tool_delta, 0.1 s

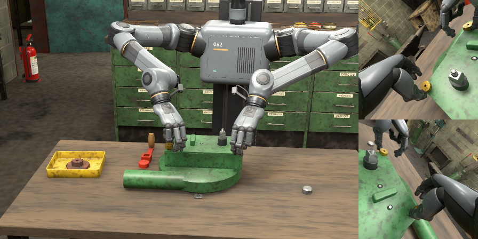R -12 624 1315, 3 100 -5, 43 -6 -90, 39, tips 17 16 124, 26 71 124, 6 71 124, -13 40 66. L 193 623 1286, -3 100 -6, 47 7 88, 40, tips 15 -15 124, 26 -71 125, 6 -71 125, -13 -40 67. Base. Camera 763, 0 38 93, 100 0 0

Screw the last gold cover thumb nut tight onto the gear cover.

R496515502499499500490t500511499i500500500m500500500r500500500 L502485502500500500488t502487499i500500500m500500500r500500499 B500500501
